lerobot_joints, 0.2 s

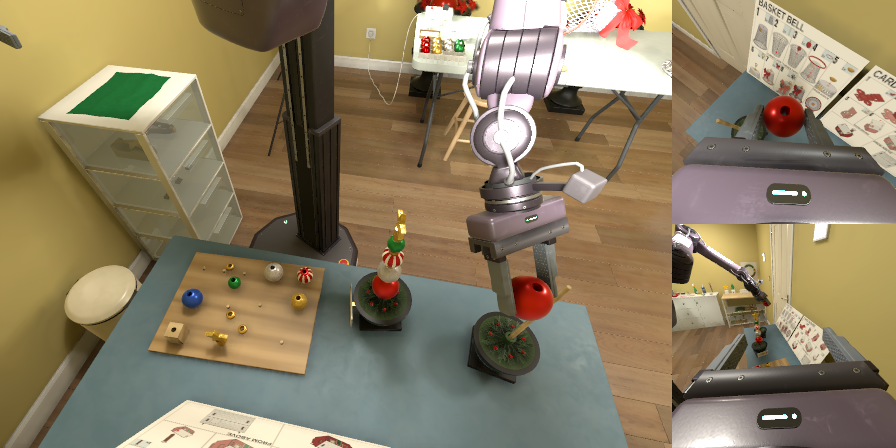R joints 68 49 -62 86 -45 58 -133, 528 -53 552, -17 98 -7, 98 18 10, 110. L joints 51 130 -88 110 -24 -19 -45, 246 733 376, 33 60 -73, 88 -48 0, 56. Torso joints 899. Base. Camera 560 669 765, -49 -40 -78, -65 76 1
{"right_j1.pos": 67.7, "right_j2.pos": 48.9, "right_j3.pos": -62.1, "right_j4.pos": 86.4, "right_j5.pos": -45.0, "right_j6.pos": 58.3, "right_j7.pos": -133.4, "right_grip.pos": 100, "left_j1.pos": 50.9, "left_j2.pos": 129.6, "left_j3.pos": -88.1, "left_j4.pos": 109.9, "left_j5.pos": -24.3, "left_j6.pos": -18.6, "left_j7.pos": -45.0, "left_grip.pos": 51, "t1.pos": 899.4, "forward.pos": 0.0, "left.pos": 0.0, "turn_left.pos": 0.0}

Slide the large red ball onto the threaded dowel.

{"right_j1.pos": 67.7, "right_j2.pos": 48.8, "right_j3.pos": -62.1, "right_j4.pos": 86.3, "right_j5.pos": -45.0, "right_j6.pos": 58.3, "right_j7.pos": -133.5, "right_grip.pos": 100, "left_j1.pos": 51.1, "left_j2.pos": 132.8, "left_j3.pos": -93.8, "left_j4.pos": 106.9, "left_j5.pos": -18.7, "left_j6.pos": -14.3, "left_j7.pos": -48.0, "left_grip.pos": 50, "t1.pos": 900.0, "forward.pos": 0.0, "left.pos": -0.1, "turn_left.pos": 0.0}
